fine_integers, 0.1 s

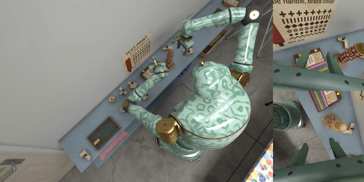R 442 -183 283, 1 1 -100, 100 -7 1, 60. L 527 -13 190, 73 -28 -62, -36 -93 0, 46. Base. Camera 29 382 1182, 36 -15 -92, -57 -82 -9
44240,-18317,28325,-22912,-21460,-192,5955,52686,-1287,19035,26474,-4968,12845,4644,0,0,0

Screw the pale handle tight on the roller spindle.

43878,-18301,28262,-22888,-21420,-101,5955,52736,-1290,19038,26482,-4963,12841,4644,-11,-11,-1
